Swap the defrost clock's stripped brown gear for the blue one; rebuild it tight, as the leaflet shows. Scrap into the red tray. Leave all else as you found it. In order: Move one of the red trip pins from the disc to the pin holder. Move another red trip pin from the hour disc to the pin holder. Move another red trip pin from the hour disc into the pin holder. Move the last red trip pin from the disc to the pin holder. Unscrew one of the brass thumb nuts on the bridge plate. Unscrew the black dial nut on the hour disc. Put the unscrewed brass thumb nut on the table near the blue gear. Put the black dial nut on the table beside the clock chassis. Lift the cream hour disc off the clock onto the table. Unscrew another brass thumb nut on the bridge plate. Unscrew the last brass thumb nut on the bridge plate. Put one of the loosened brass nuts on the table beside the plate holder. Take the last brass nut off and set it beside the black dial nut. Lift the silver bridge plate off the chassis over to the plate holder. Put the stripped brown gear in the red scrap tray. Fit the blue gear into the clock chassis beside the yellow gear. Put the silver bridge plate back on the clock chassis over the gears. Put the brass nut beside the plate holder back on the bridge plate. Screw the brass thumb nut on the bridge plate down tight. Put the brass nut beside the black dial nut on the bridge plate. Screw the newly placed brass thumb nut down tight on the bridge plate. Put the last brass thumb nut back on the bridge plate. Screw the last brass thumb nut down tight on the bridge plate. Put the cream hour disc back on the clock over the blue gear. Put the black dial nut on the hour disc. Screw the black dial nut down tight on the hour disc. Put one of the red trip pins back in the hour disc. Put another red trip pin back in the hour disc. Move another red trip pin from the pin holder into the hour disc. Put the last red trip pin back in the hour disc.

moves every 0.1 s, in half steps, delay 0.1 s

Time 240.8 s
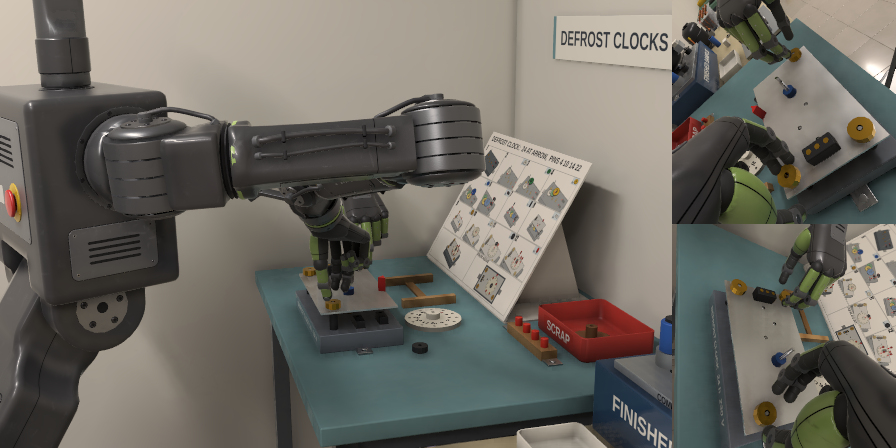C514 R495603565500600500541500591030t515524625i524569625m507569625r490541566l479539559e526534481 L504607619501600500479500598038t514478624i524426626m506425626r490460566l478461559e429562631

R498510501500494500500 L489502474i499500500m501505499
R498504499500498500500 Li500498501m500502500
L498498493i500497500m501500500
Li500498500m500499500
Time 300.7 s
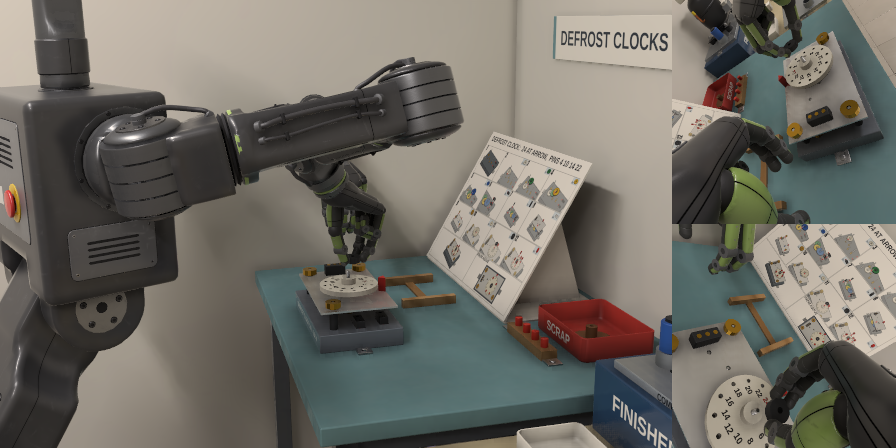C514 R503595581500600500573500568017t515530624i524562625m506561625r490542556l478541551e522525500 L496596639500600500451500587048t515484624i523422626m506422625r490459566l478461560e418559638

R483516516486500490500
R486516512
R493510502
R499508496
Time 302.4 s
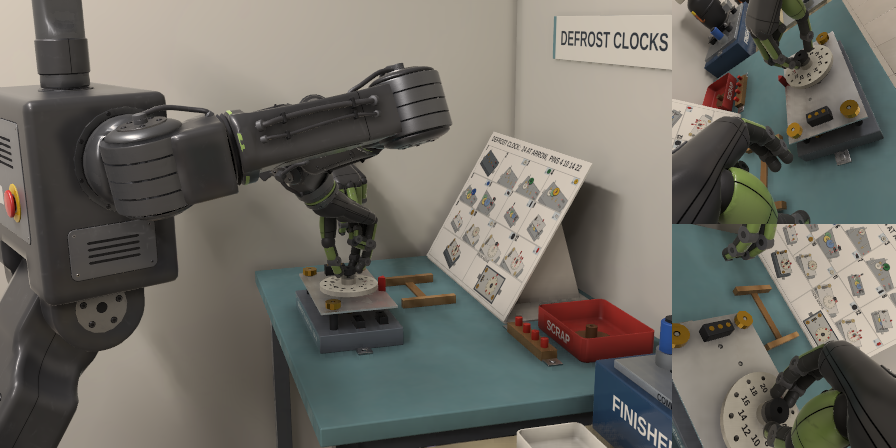C514 R501601583504600494575501566022t515527624i524564625m506564625r490543556l478542551e520527508 L496596639500600500451500587048t515484624i523422626m506422625r490459566l478461560e418559639

R521496479507498504500t500495500i500507500m500508500r500498506l501497505e513496462
R538498470512494508500r500499504l500499503
R531498495508494507500m500501500r500499503l500499505
R508498528503498503500r500500502
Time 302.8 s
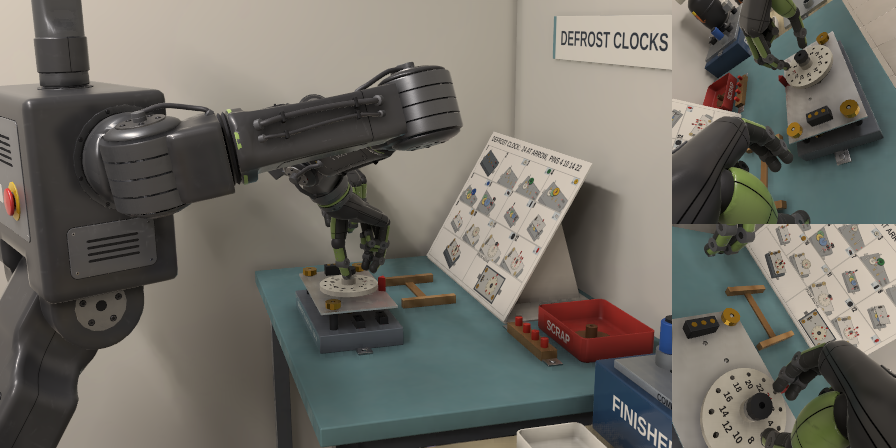C514 R506601581500600499573500568035t515522624i524572625m506572625r490541561l478540555e523527500 L496596639500600501451500587048t515484624i523422626m506422625r490459566l478461560e418559638

R490496534l501499504
R479500521r500500502l501500502
R480498519t505503500r500500502
R479498521t509504500r500500502
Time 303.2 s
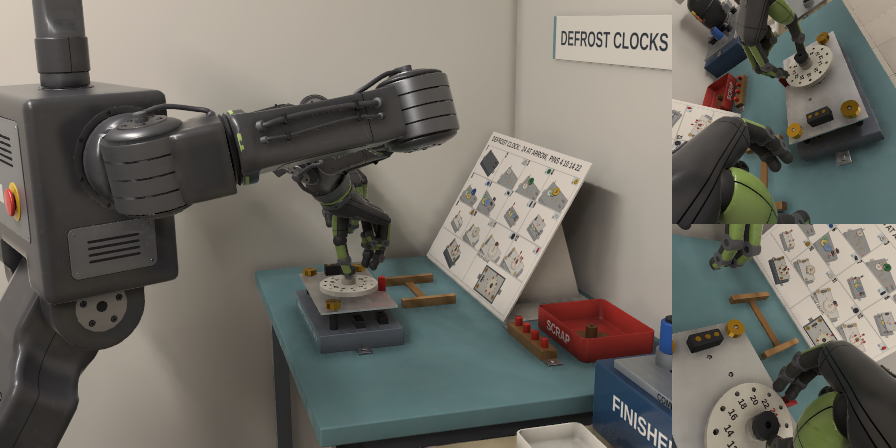C514 R504601586500600499573500568042t507515624i524572625m506572625r490541564l479539559e521528505 L496596639500600501451500587048t515484624i523422626m506422625r490459566l478461560e418559638

R468498517t511508500r500500502
R455498510t511512500
R452500487t504507500
R458498464t499501500r500499501
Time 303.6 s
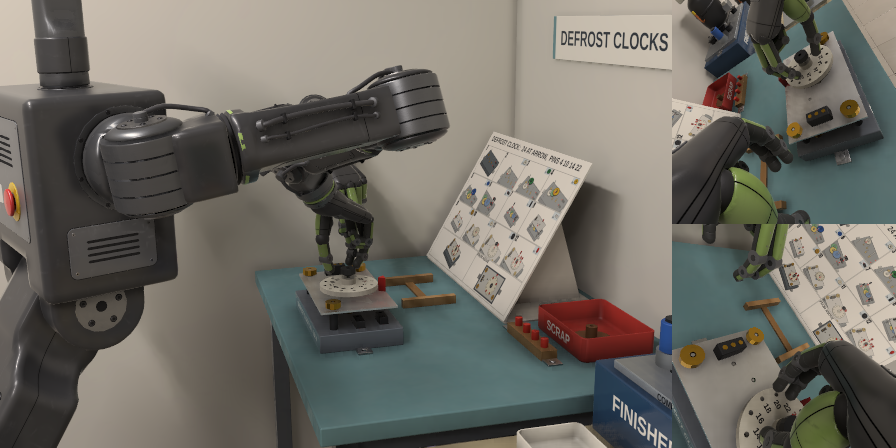C514 R497601589500600500573500568034t518523624i524572625m506572625r490541565l479539559e519528510 L496596640500600500450500587048t515484624i523422626m506422625r490459566l478461560e418559638

R489496461t497498500
R520498468
R533500468t498498500m500497499
R534500462m498493499
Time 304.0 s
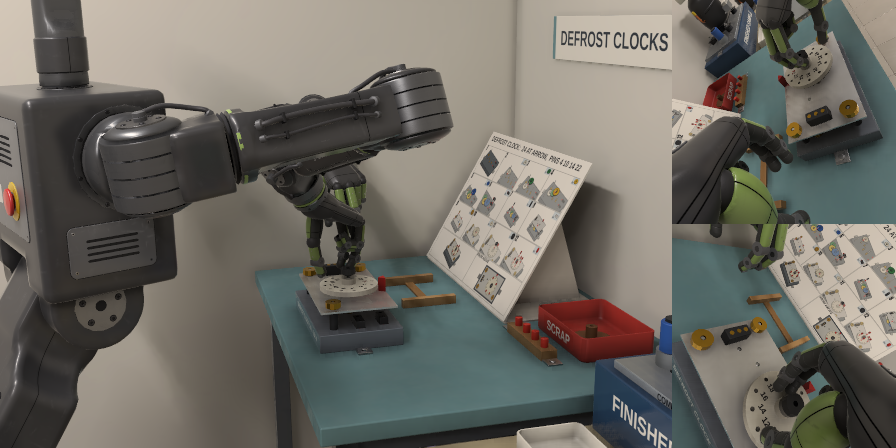C514 R496600583500600500573499569038t516523624i524572625m508579627r490540566l479539559e520528507 L496596640500600500450500587048t515484624i523422626m506422625r490459566l478461560e418559639

R525500458m498490498
R523500459i498495500m499492498
R529500486i497491500m500499500
R535498521i498491500
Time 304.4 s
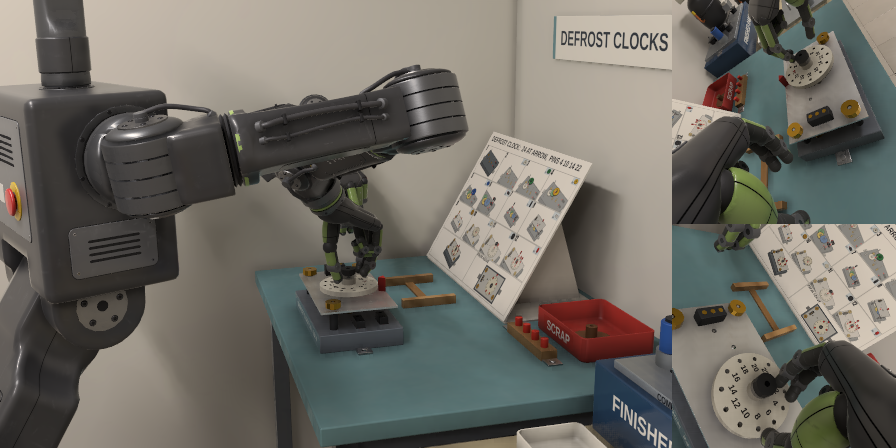C514 R502601576500600500573500568035t515522624i524574625m506569625r490540566l479539559e523527498 L496596639500600501451500587048t515484624i523422626m506422625r490459566l478461560e418559639

R524498545i500498500m501502501
R506500550i501501500
R492500535m500501500
R482498518t501501500
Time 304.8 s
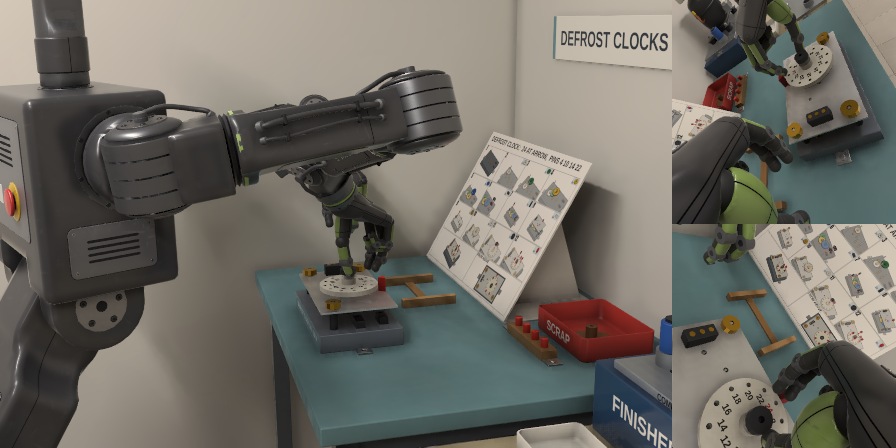C514 R506601584500600499573501568037t511519624i524571626m507571626r490540566l479539559e522528502 L496596639500600500451500587048t515484624i523422626m506422625r490459566l478461560e418559638

R481496515t506504500
R479498521t509506500
R467498519t511509500
R455498510t511512500
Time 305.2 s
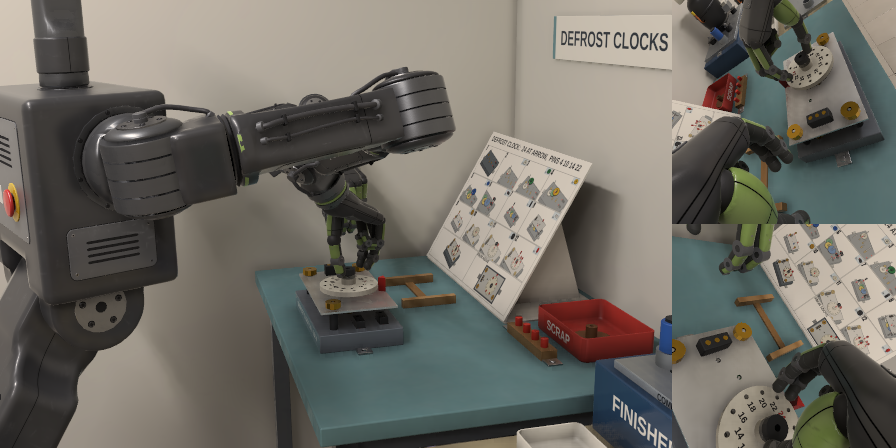C514 R501601588500600500573500568038t515518625i524572626m506572625r490540566l479539559e520528508 L496596639500600501451500587048t515484624i523422626m506422625r490459566l478461560e418559638

R452498486t504507500
R458498464t498500500
R489496461t496497500
R520498468
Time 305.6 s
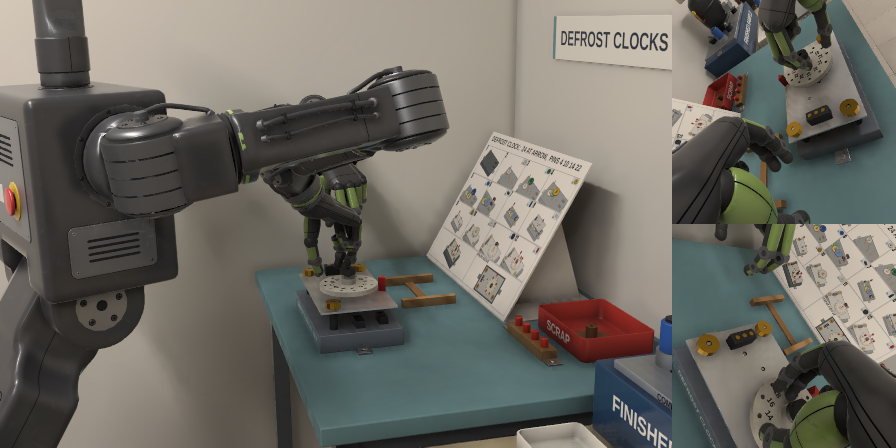C514 R493601585500600500573500568033t517524625i524572626m506572626r490540566l479539559e519528510 L496596640500600500451500587048t515484624i523422626m506422625r490459566l478461560e418559639

R535500469
R537502461m498493498
R525500458m498491498
R523500459m499493498
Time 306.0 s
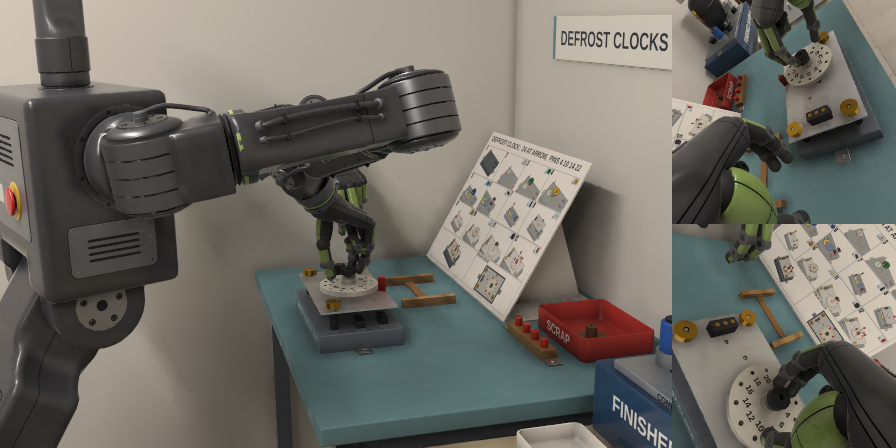C514 R500601578500600500573500568039t515522624i526579626m506572625r490540566l479539559e523528500 L496596639500600500451500587048t515484624i523422626m506422625r490459566l478461560e418559638

R527500487i498491499m500499500e503494482
R533498521i498492499m501501501
R524498545i499498500
R508498550i500501500
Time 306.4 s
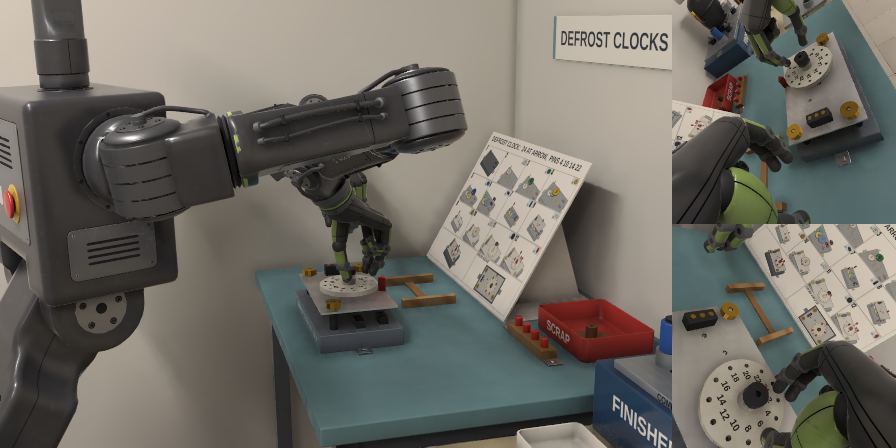C514 R506601579500600500573500568033t515522624i523570625m506571625r490540566l479539559e523527498 L496596639500600501451500587048t515484624i523422626m506422625r490459566l478461560e418559638

R492498535m500501500
R482498518
R481498515t506504500
R479496521t509506500
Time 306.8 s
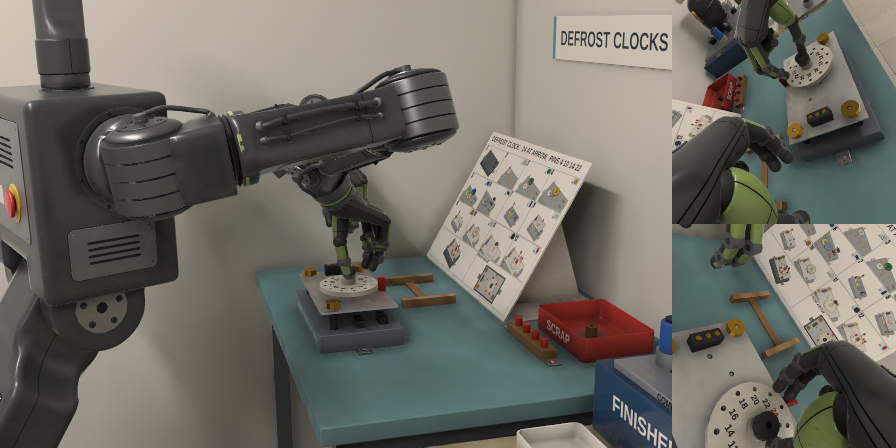C514 R504601586500600499573501568040t508517624i523572625m507572626r490540566l479539559e521527504 L496596639500600501451500587048t515484624i523422626m506422625r490459566l478461560e418559638

R467496519t511509500
R455498510t511512499
R452500486t504507499
R458498464t498500500
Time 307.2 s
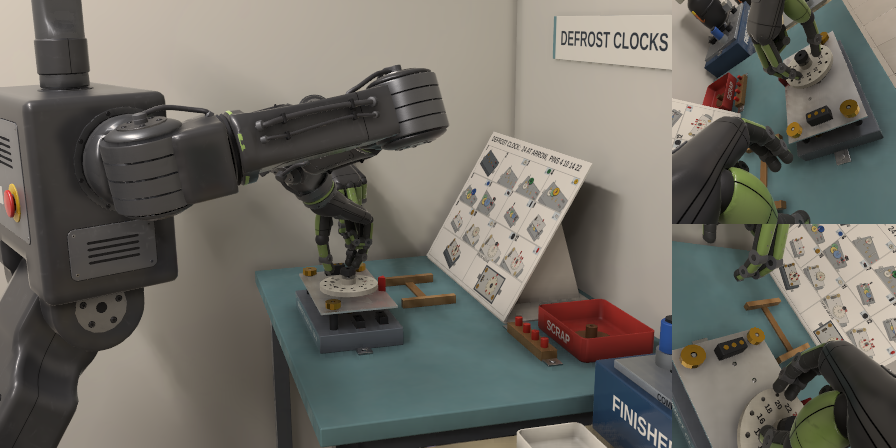C514 R497601589500600500573500568033t519524624i523572625m507572626r490540566l479539559e519528510 L496596640500600500450500587048t515484624i523422626m506422625r490459566l478461560e418559638

R489498461t496497501
R518498468
R535500469
R537502461m498493498
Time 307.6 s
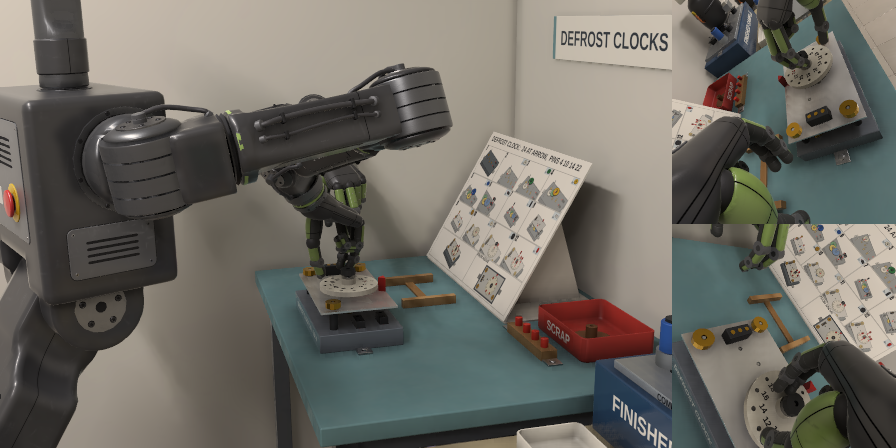C514 R495601583500600501573499569038t515522625i523572625m508579627r490540566l479539559e520527507 L496596640500600500450500587048t515484624i523422626m506422625r490459566l478461560e418559639

R528500456m497490498
R523500459m498492498
R527500487i498491499m500499500
R533498522i499493499m501502500
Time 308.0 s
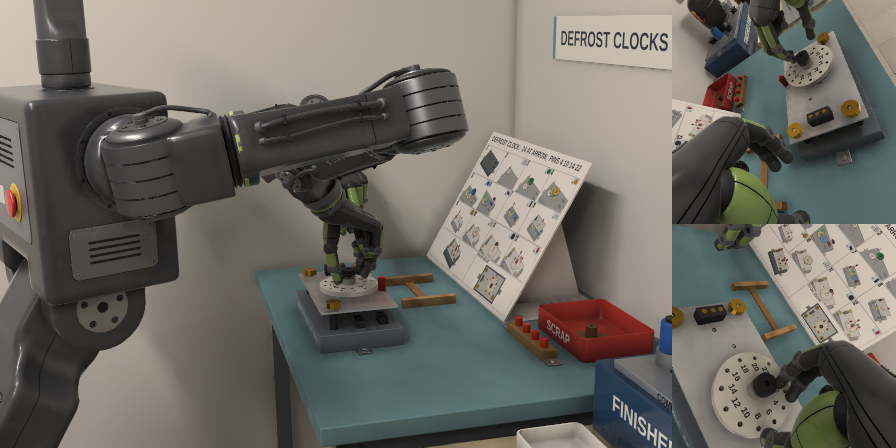C514 R502601576500600500573500568035t515522625i524574626m505569625r490540566l479539559e523527498 L496596639500600501451500587048t515484624i523422626m506422625r490459566l478461560e418559639

R524498545i500499500
R508498550
R492498535
R482498518t501501499i500501500
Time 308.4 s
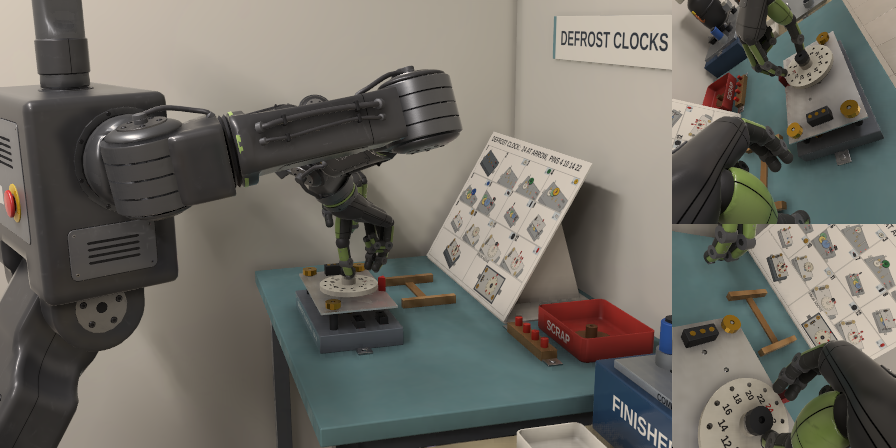C514 R506601585500600499573501568038t511519625i523571625m506572625r490540566l479539559e522528502 L496596639500600500451500587048t515484624i523422626m506422625r490459566l478461560e418559638

R481498515t506504499
R479498521t509506499
R468496517t511509499
R460496509t510512499
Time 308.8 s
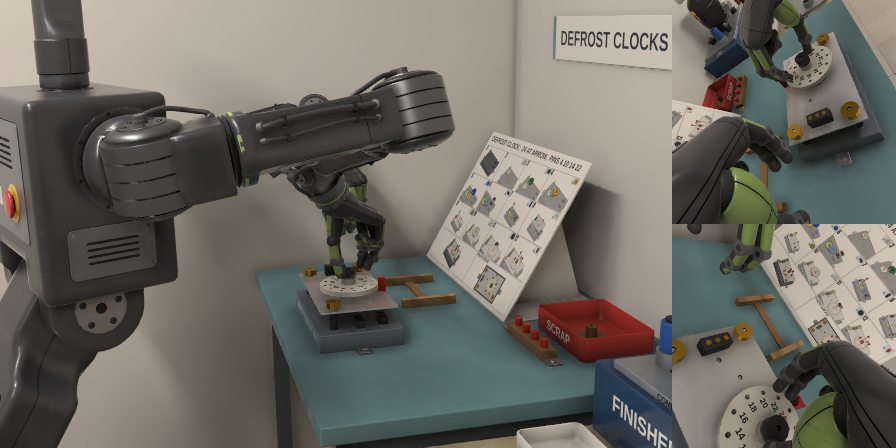C514 R501601588500600500573500568038t515518624i523572625m506572625r490540566l479539559e520528508 L496596639500600501451500587048t515484624i523422626m506422625r490459566l478461560e418559638

R484498483t504507500
R515498458t498500501
R519498464e512492466
R507498483t497497500
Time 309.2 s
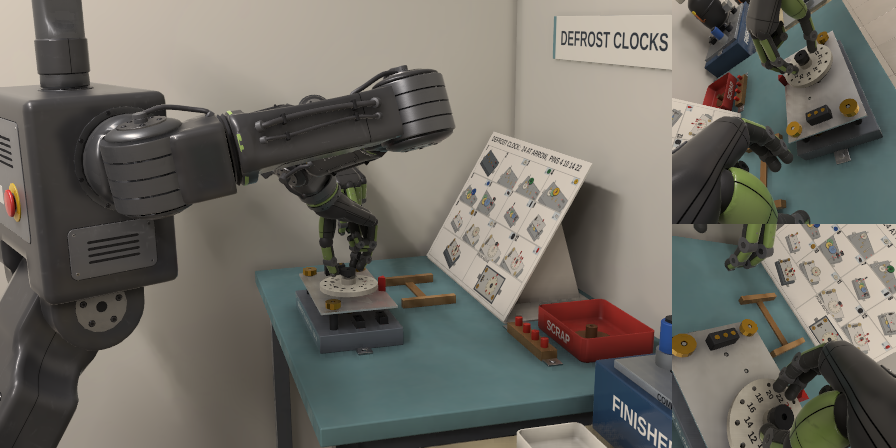C514 R501601584500600500573500568033t517523624i523572625m506572625r490540566l479539559e521527505 L496596639500600500451500587048t515484624i523422626m506422625r490459566l478461560e418559639

hold
Rt499499500
hold
R499498498
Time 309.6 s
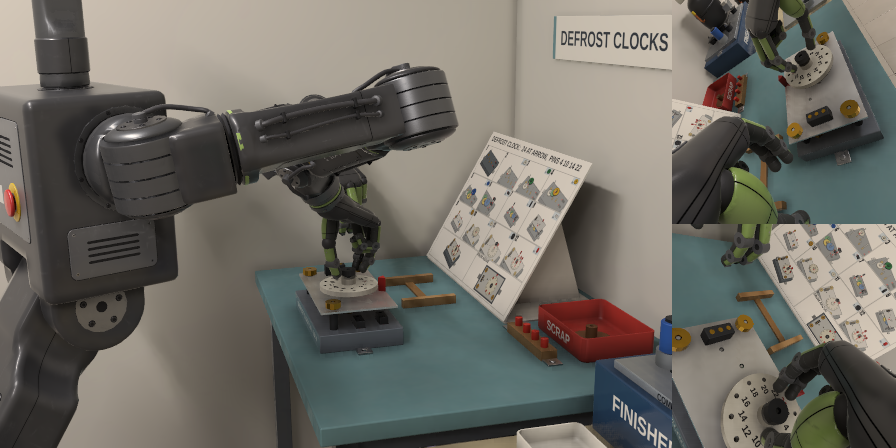C514 R501601584500600500573500568035t515522624i523572625m506572625r490540566l479539559e521527505 L496596639500600500451500587048t515484624i523422626m506422625r490459566l478461560e418559638

R510498486
R530498471
R532498483
R518498518
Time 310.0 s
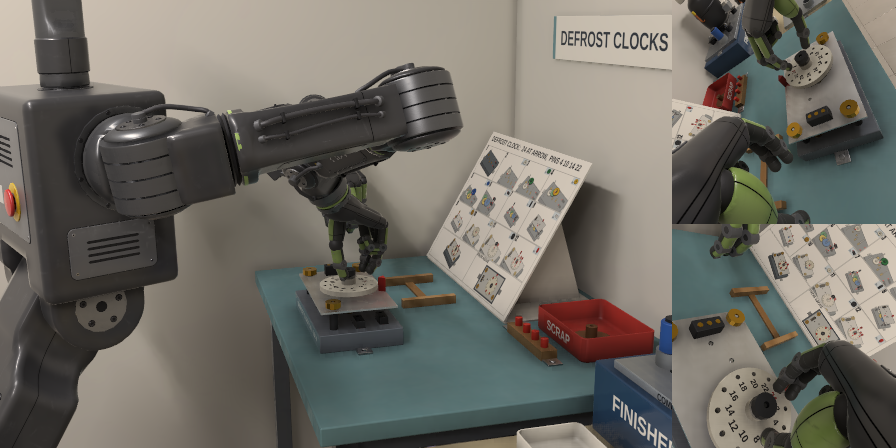C514 R505601580500600500573500568035t515522624i523572625m506572625r490540566l479539559e522527501 L496596639500600500451500587048t515484624i523422626m506422625r490459566l478461560e418559638

R500498535
R484498526
R480496517
R482498520t507504500
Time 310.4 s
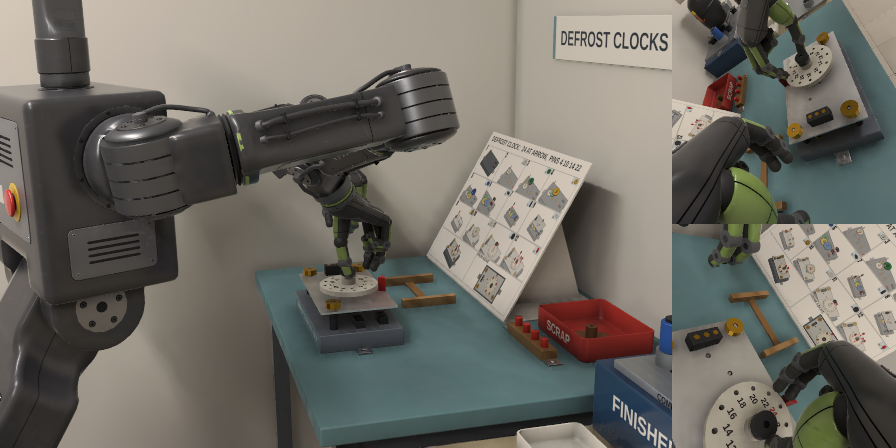C514 R505601585500600499573500568039t508518624i523572625m506572625r490540566l479539559e521527504 L496596639500600501451500587048t515484624i523422626m506422625r490459566l478461560e418559638

R475498522t510507500
R457498516t511510500
R451498498t509512499
R452500473t501503500
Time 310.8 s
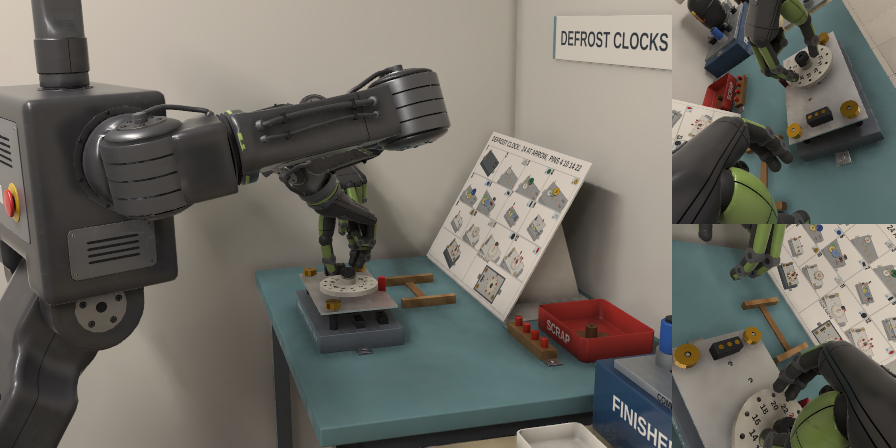C514 R497601588500600500573500568033t518523624i523572625m506572625r490540566l479539559e519528510 L496596640500600500450500587048t515484624i523422626m506422625r490459566l478461560e418559638

R474498463t497499500
R506498466t496497500
R528498471
R536500465
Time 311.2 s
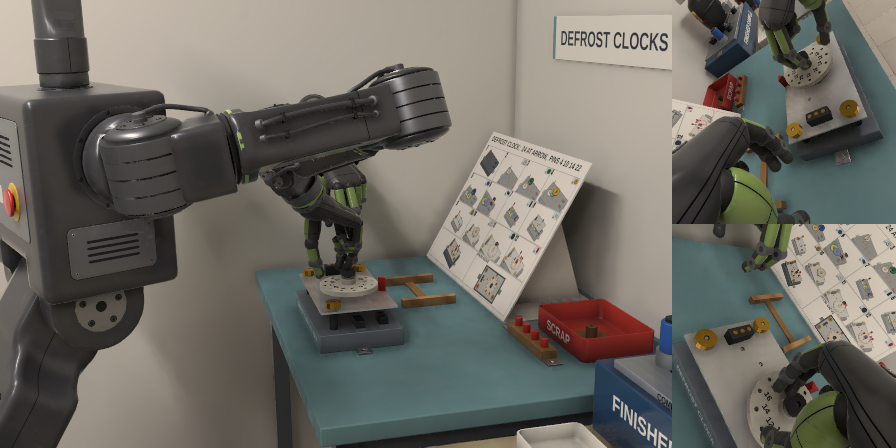C514 R495601584500600501573499569037t516523624i523572625m508577626r490540566l479539559e520527508 L496596639500600500450500587048t515484624i523422626m506422625r490459566l478461560e418559639

R532500457m497492499
R522500454m498491499
R523500471i498492499
R532498505i499490499m501500500
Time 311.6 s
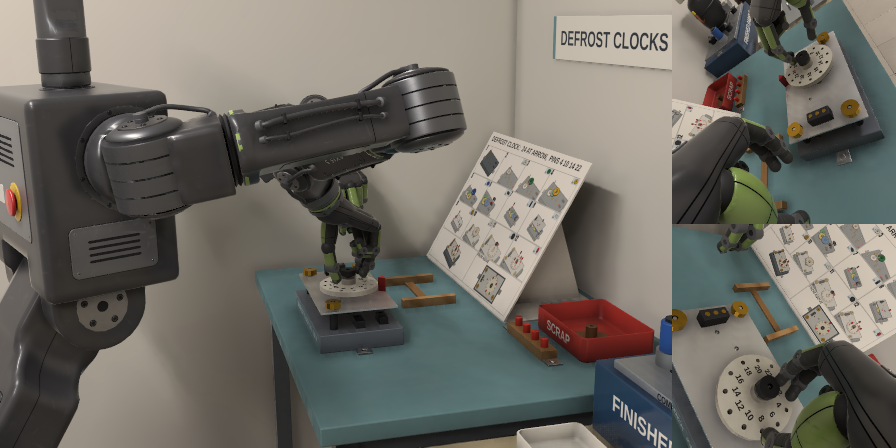C514 R501601576500600500573500568037t515522624i524577626m506570625r490540566l479539559e523527499 L496596639500600500451500587048t515484624i523422626m506422625r490459566l478461560e418559639

R533498535m501502500
R516500551i501500500
R497498545i500502500
R484498524
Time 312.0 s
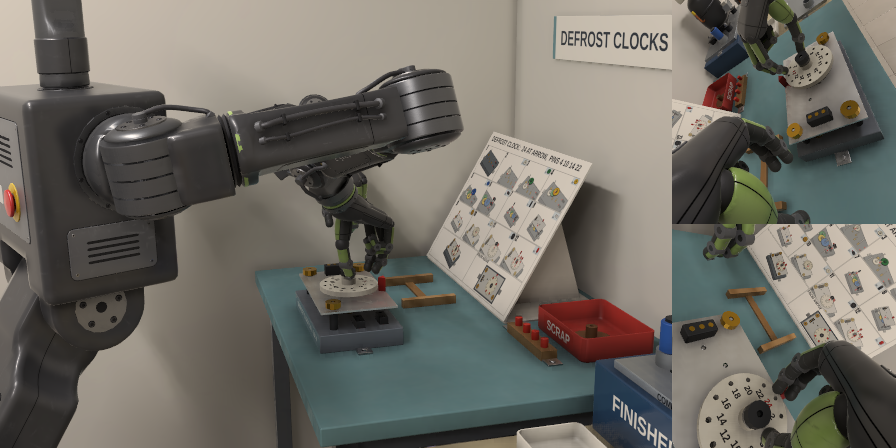C514 R506601584500600499573500568035t514521624i524570625m506572625r490540566l479539559e522527501 L496596639500600500451500587048t515484624i523422626m506422625r490459566l478461560e418559638

R481496515
R482496520t508504500
R475498520t510507500 L498498499
R460498515t511511500e486494531
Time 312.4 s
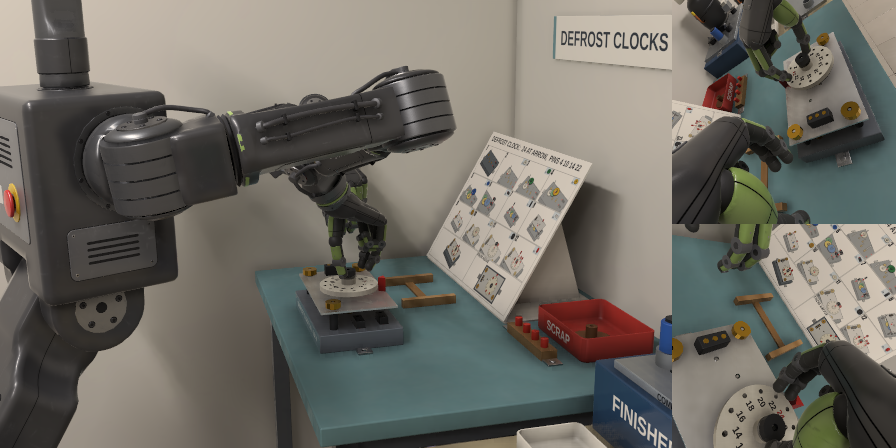C514 R502601588500600500573500568042t512515624i523572625m506572625r490540566l479539559e520528508 L496595639500600501451500587048t515484624i523422626m506422625r490459566l478461560e418559638

R452498498t508512500e488494526
R452498473t500502500
R472498460t497498500
R507498464
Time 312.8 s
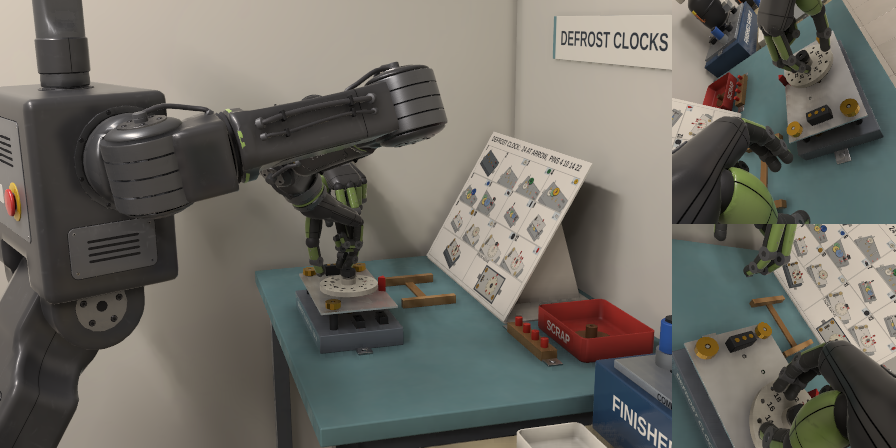C514 R493601586500600500573500568032t518525624i523572625m506572625r490540566l479539559e519527511 L496596640500600500451500587048t515484624i523422626m506422625r490459566l478461560e418559638

R528498471
R536500465m498496499
R532502457m497491498
R524500455m498490498
